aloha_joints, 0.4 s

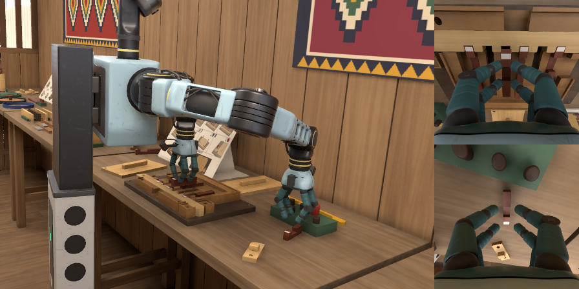R joints 90 67 -108 104 -95 73 -80, 451 -325 866, 1 0 -100, 47 -88 0, 25, tips 19 -21 131, 19 21 131, -19 21 131, -19 -21 131. L joints 85 24 -105 133 -105 81 -148, 251 32 879, -1 0 -100, -21 98 0, 9, tips 19 12 130, 19 -13 130, -19 -13 131, -19 12 131. Torso joints 698. Base. Camera -260 -1290 1313, 42 88 -22, 91 -42 6
[1.477, 0.423, -1.827, 2.321, -1.834, 1.412, -2.575, 0.08, 0.019, 0.012, 0.130, 0.019, -0.013, 0.130, -0.019, -0.013, 0.131, -0.019, 0.012, 0.131, 1.573, 1.176, -1.876, 1.823, -1.655, 1.272, -1.402, 0.22, 0.019, -0.021, 0.131, 0.019, 0.021, 0.131, -0.019, 0.021, 0.131, -0.019, -0.021, 0.131, 0.698, 0.000, 0.000, 0.000]

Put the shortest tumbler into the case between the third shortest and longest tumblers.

[1.473, 0.322, -1.845, 2.233, -1.792, 1.476, -2.571, 0.00, 0.019, -0.011, 0.117, 0.019, 0.023, 0.105, -0.019, 0.023, 0.105, -0.019, -0.024, 0.106, 1.573, 1.176, -1.876, 1.822, -1.654, 1.272, -1.404, 0.26, 0.019, -0.023, 0.131, 0.019, 0.023, 0.131, -0.019, 0.023, 0.131, -0.019, -0.023, 0.131, 0.698, 0.000, 0.000, 0.000]
